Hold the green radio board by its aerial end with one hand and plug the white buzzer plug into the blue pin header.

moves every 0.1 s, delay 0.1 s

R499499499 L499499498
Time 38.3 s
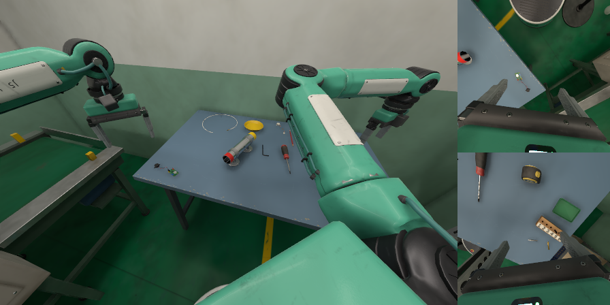C541 R634589370500600500591500542110e543535355 L420571346499600500409499458110e367528271

hold
R501498498500499499500
R502497498500498498500 L500499499
R503496499499496498500
R504495499499494497500
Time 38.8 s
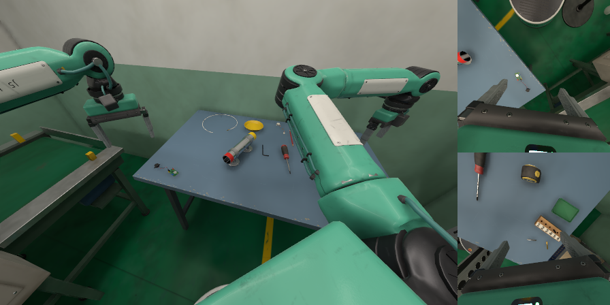C541 R635589370502600499589499545110e543536355 L420571346499600500409499458110e367528271

R506494500499493496500e499509502
R507493500498492495500e497510502
R508492500497490494500e497510502
R509490501497488493500e497511502
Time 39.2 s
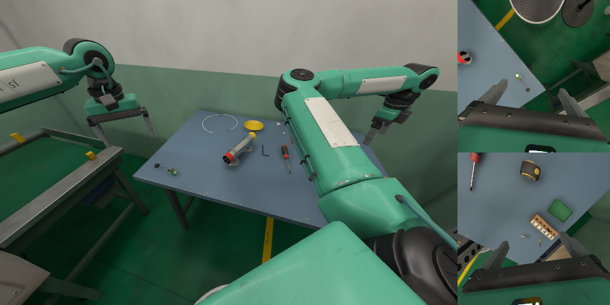C541 R638586371510599496583494556110e543539356 L420571346499600500409499458110e367528271

R510489501496487493500e497512502
R510487501495486492500e497513502
R510486502494484491500e496515502
R510485504493482490500e496516502
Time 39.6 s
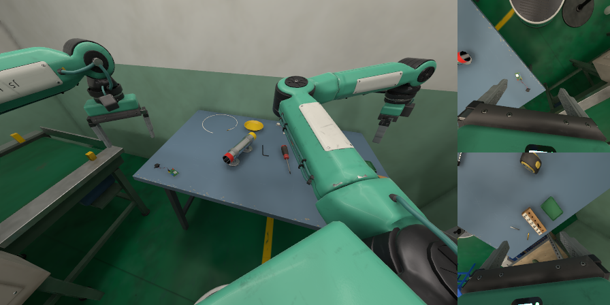C541 R643581372523597492567490573110e542544357 L420571346499600500409499458110e367528271

R510483505492481490500e496517502
R510481506490480490500e498517502
R509481507488479489500e498518502
R508480509487478489500e496521501
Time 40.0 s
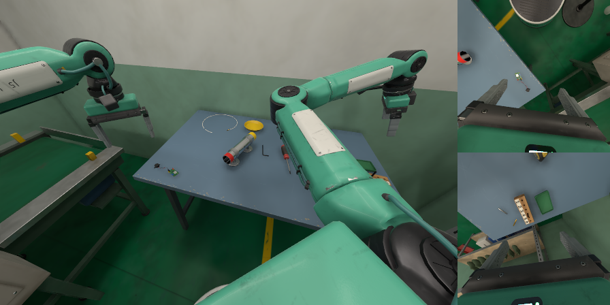C541 R648574375541590487540495592110e541551358 L420571346499600500409499458110e367528271

R506478511485477489500e497522501
R505476512483476488500e495523500
R503476514481475488500e497523500
R500476516478475488500e496525499
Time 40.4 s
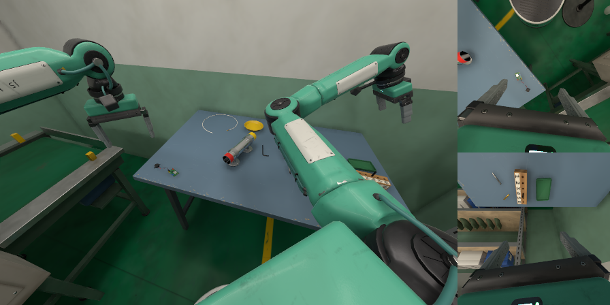C541 R650566381558580484509513599110e539558358 L420571346499600500409499458110e367528271

R497475519476475488500e498524499
R493476522473475488500e497525498
R490476524471475487500e497527497
R486477526469476486500e497529496
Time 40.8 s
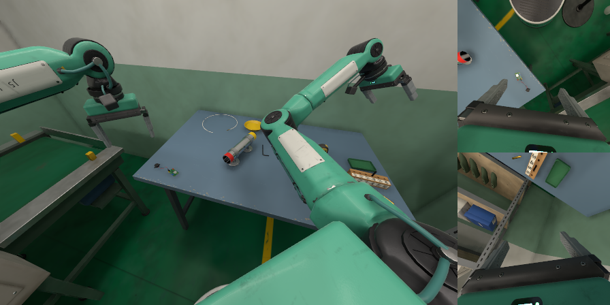C541 R647554392580558483476556579110e538571357 L421571346499600500409499458110e367528271

R482480529466476486500e499529496
R478483531464478486500e500529495
R474485534462479485500e499530493
R469489535459480485500e499530492
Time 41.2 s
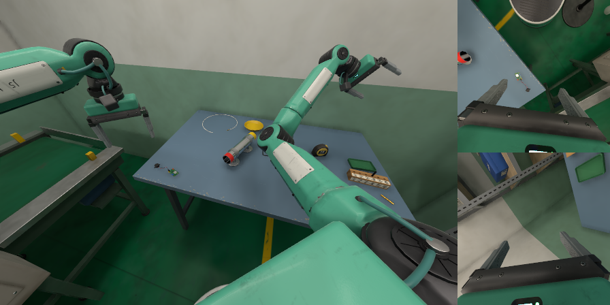C541 R639547404593534488472590534110e537581355 L421571346499600500409499458110e367528271

R464493536458482484500e500530491
R460498538456484483500e501530490
R457504539455486482500e501529489
R453511539454487480500e501530488
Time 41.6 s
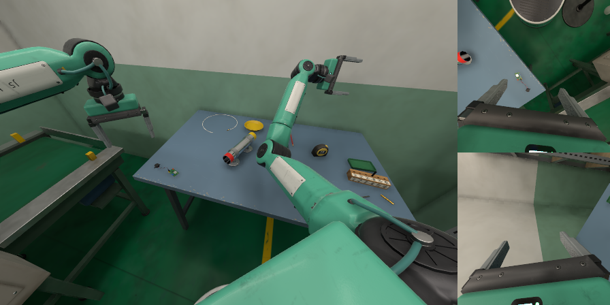C541 R623546422600505500495594465110e537594351 L421571346499600500409499458110e367528271

R450516539453489477500e504531486
R450520540451492470500e515533486
R467517539456496463500e537531487
R498505529472499462500e556520491
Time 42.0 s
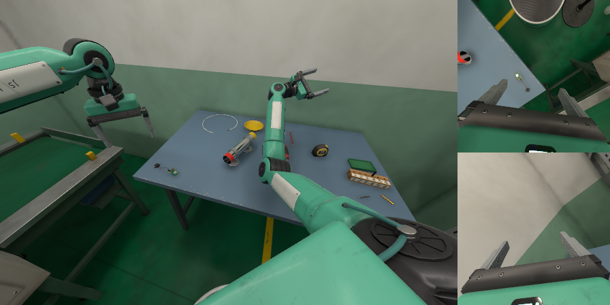C541 R601554440594473522532540414110e540608345 L421571346499600500409499458110e367528271

R520491516486500465500e564509493
R522482506491502463500
R511478500490505456500
R495481498487507449500
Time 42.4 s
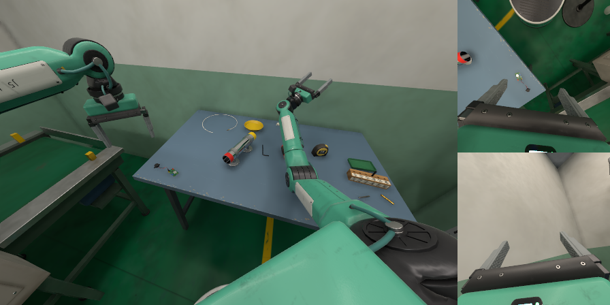C542 R606551447567432531539496408110e565614341 L421571346499600500409499458110e367528271

R481491500485509444500e563495480
R474507502485509442500e558490479
R471524504485508442500e555484479
R470535504486508444500e551479481
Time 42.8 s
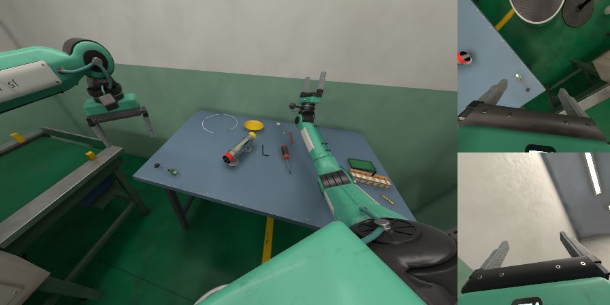C541 R598553449502411546502454411110e593613332 L420571346499600500409499458110e367528271

R464537503491506447500e538477488
R453530499498503449500e523477497
R441522494505500453500e511479504
R433516490510497456500e502481510
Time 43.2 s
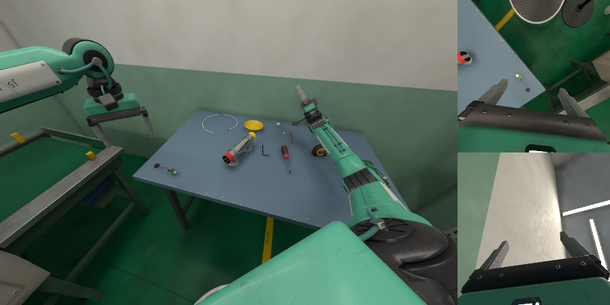C541 R580569450445439556458462417110e610604325 L420571346499600500409499458110e366528271

R433516488513494458500e497482513
R440518486515493460500e496482514
R448522486516492461500e495482513
R457526486516492462500e495483512
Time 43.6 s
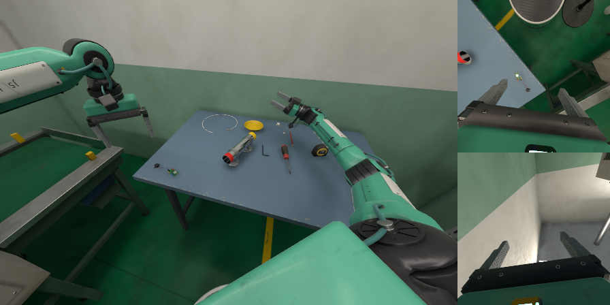C541 R552579446413474542455509411110e611597329 L420571346499600500409499458110e367528271

R467529487516492463500e495484511
R477530489515492464500
R485530491515492465500
R494530493514491466500
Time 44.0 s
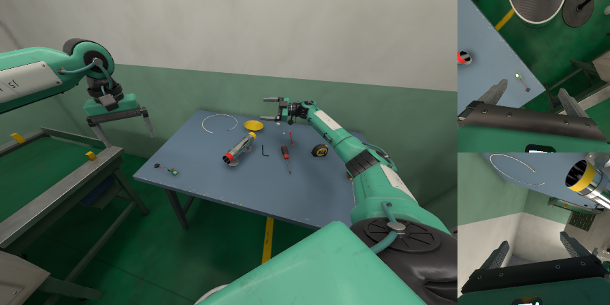C541 R539595441407523529487552416110e610588334 L420571346499600500409499458110e367528271

R501529495513491467500
R508526497513492468500
R513524498512492469500
R518521500511493470500
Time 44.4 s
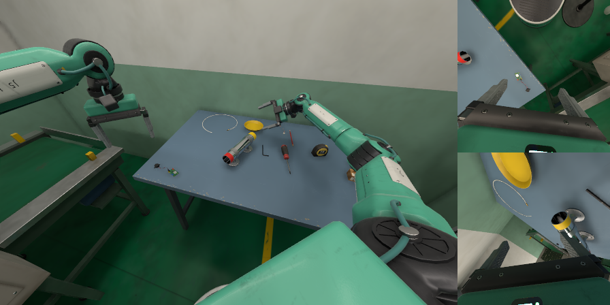C541 R542606440422556526522564427110e610583335 L420571346499600500409499458110e367528271

R520517502511493472500
R523513503510493473500
R526509504509493474500
R527505505508494475500
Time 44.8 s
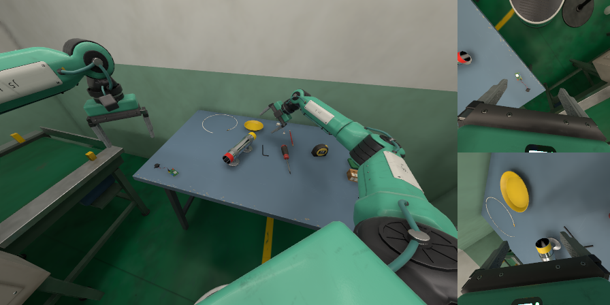C541 R551614442448580529556558441110e610578337 L420571346499600500409499458110e367528271

R527503504507495476500
R527500504507495478500
R526497505506495479500
R524495505505496481500
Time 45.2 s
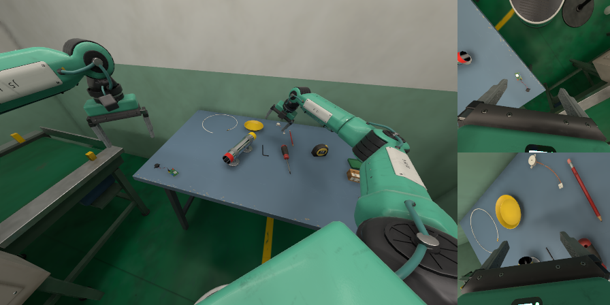C541 R565615445479591536580537453110e610573338 L420571346499600500409499458110e367528271

R522494504505497482500
R522493504504497483500
R520492504504497485500
R518492503504498487500
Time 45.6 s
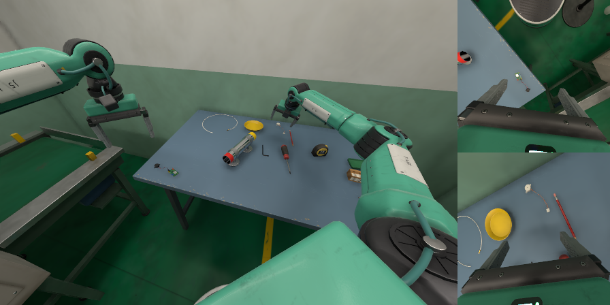C541 R574613447498591541589520459110e610571338 L420571346499600500409499458110e367528271

R516492502503499489500
R514492502502499490500e498492502
R511492501502499491500e498494502
R509492501502499493500e498499501
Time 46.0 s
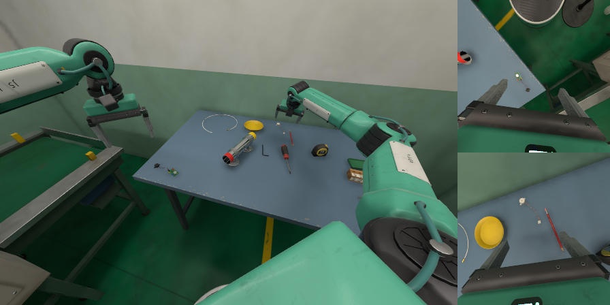C541 R581610449513589545592506462110e611568338 L420571346499600500409499458110e367528271

R506495500501499495500e497499502
R504496500501499496500
R502497499
hold
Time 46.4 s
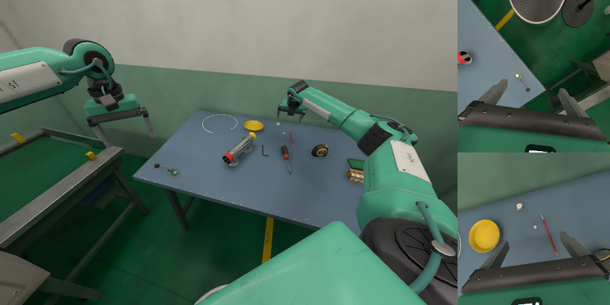C541 R584609450518587546593500463110e611567338 L420571346499600500409499458110e367528271

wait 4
R499497498
R499496497
hold
hold
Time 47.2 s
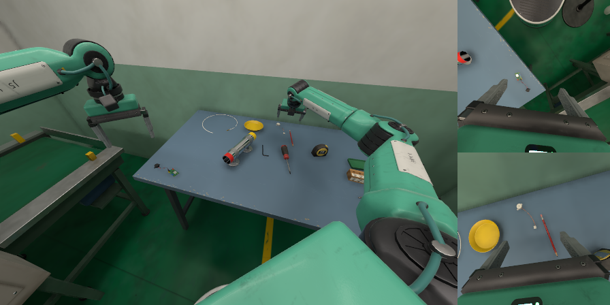C541 R584608449518587546593500463110e611567337 L420571346499600500409499458110e367528271

hold
R501508503500500500483
R503518508500500500460
R506529514500500500460
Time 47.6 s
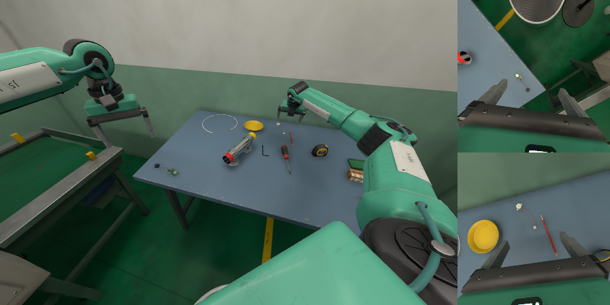C541 R584611451518587546593500463098e611568338 L420571346499600500409499458110e367528271

R508537517500499500460
R507540517501499499463
R506539516501499499477
R505533511
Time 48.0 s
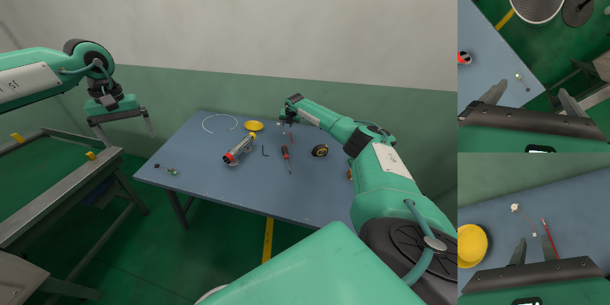C542 R588630459518587546593500464025e602575343 L420571346499600500409499458110e367528271

R503527507
R502520504
R500512502
R500505500
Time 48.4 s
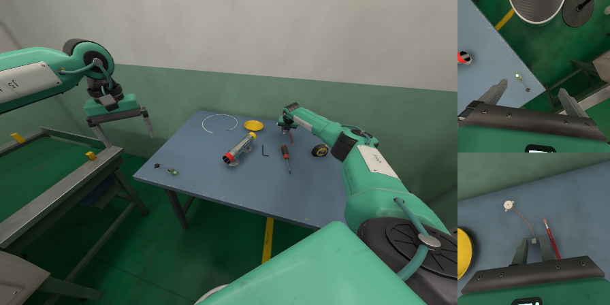C542 R589639462518587547593500464025e598578345 L420571346499600500409499458110e367528271

R500500498
R500498498
hold
hold
R499501498500500500494
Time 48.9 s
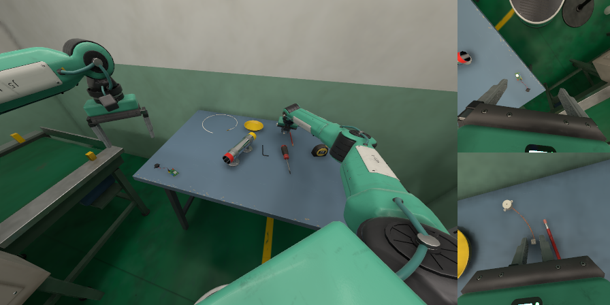C541 R589640462518587547593500464025e597579345 L420571346499600500409499458110e367528271

R498503498
R498503499
R498501499
hold
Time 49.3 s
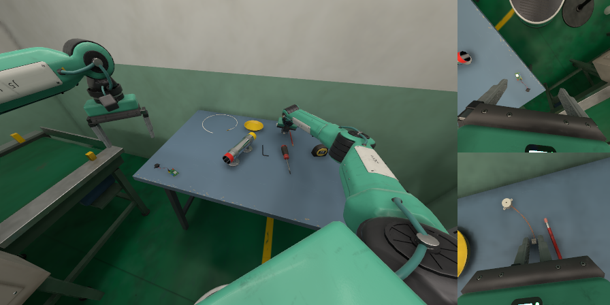C542 R589642462518587547593500464019e596580345 L420571346499600500409499458110e367528271

R500498498
hold
hold
hold
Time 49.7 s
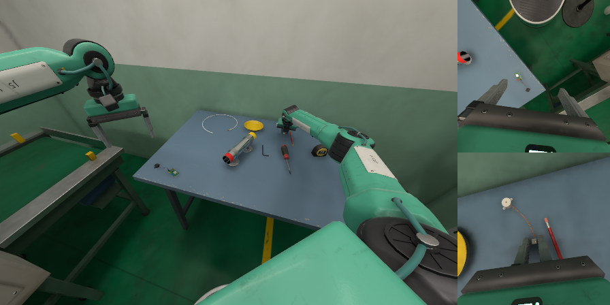C542 R589642462518587547593500464019e596580345 L420571346499600500409499458110e367528271

hold
R500499499
hold
R500499499
R500499500
hold
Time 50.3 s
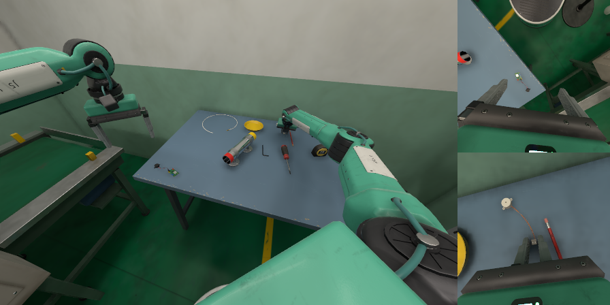C542 R589643462518587547593500465019e596580345 L420571346499600500409499458110e367528271

hold
R500499499
hold
R500499499
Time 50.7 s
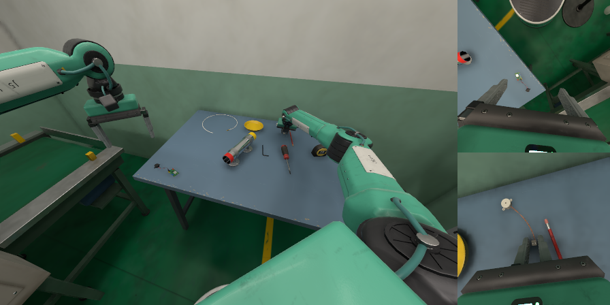C541 R589643463518587547593500464019e595580346 L420571346499600500409499458110e367528271

R500499500
hold
R500500500
R500499499
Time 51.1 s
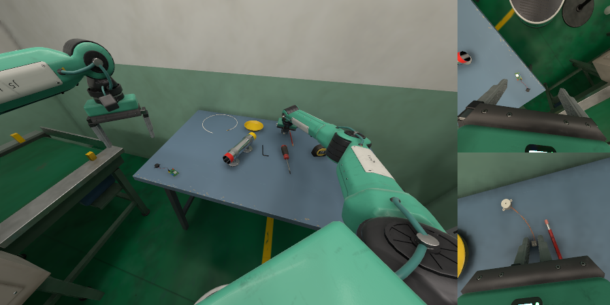C541 R589643463518587546593500464019e594580346 L420571346499600500409499458110e367528271

hold
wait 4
R499499498500500500496
hold
R499499498500500500496
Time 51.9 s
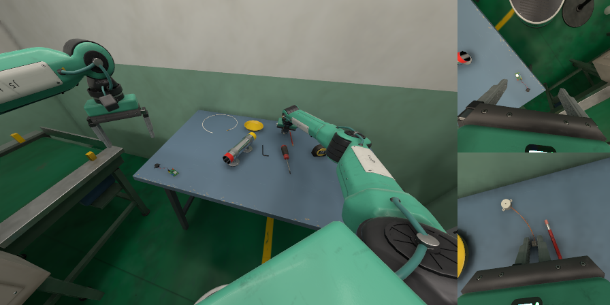C541 R589643463518587546593500464015e594580346 L420571346499600500409499458110e367528271

hold
R499499498500500500497
hold
R500499499500500500497
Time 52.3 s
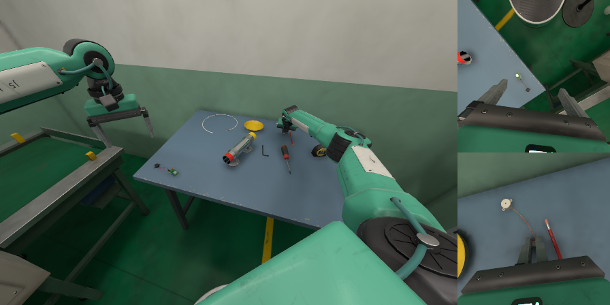C541 R589643463518587546593500464010e595580346 L420571346499600500409499458110e367528271

hold
hold
R499499498501500500506
hold
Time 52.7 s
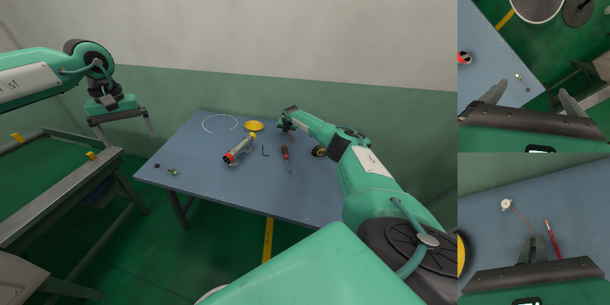C541 R589643463518587546593500464010e594580346 L420571346499600500409499458110e367528271

hold
R500499499
hold
hold
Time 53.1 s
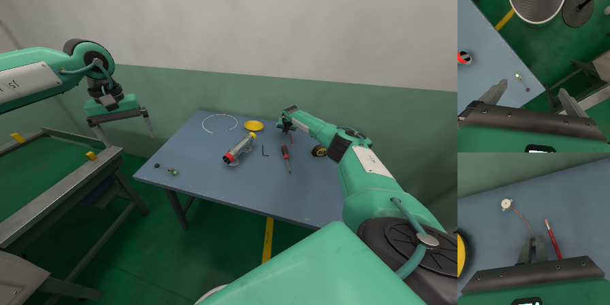C541 R589643463518586547593500464010e595580346 L420571346499600500409499458110e367528271

hold
R499498498
R495494494500501500500
R490489489
R483486481500502501500
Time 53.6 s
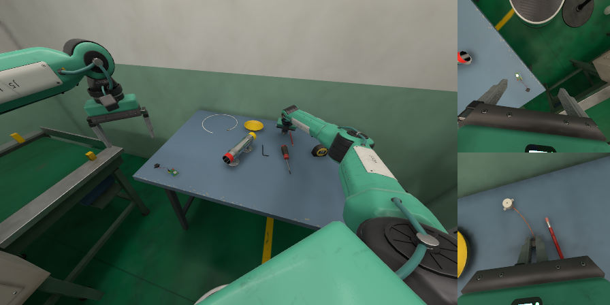C542 R588642462519586547593500464010e596580345 L420571346499600500409499458110e367528271

R476488473499502501500
R472491468499503500500
R470494465500503500500
R472496460500503500500
